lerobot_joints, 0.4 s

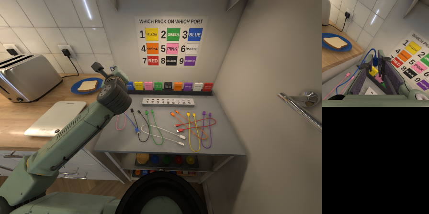R joints -93 81 61 142 -33 -75 85, 698 211 302, 94 32 -13, 34 -77 55, 12. Torso joints 596. Base. Head 1 45. Camera 238 1 529, 71 1 -70, 1 -100 0
{"j1.pos": -93.2, "j2.pos": 80.6, "j3.pos": 61.3, "j4.pos": 142.2, "j5.pos": -33.3, "j6.pos": -74.9, "j7.pos": 84.9, "grip.pos": 10, "t1.pos": 596.2, "forward.pos": 0.0, "left.pos": 0.0, "turn_left.pos": 0.0, "pan.pos": 0.6, "tilt.pos": 44.5}

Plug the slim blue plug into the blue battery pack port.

{"j1.pos": -99.3, "j2.pos": 92.9, "j3.pos": 66.0, "j4.pos": 142.1, "j5.pos": -34.5, "j6.pos": -67.3, "j7.pos": 73.1, "grip.pos": 0, "t1.pos": 595.7, "forward.pos": -0.1, "left.pos": 0.2, "turn_left.pos": 0.0, "pan.pos": 0.5, "tilt.pos": 44.5}
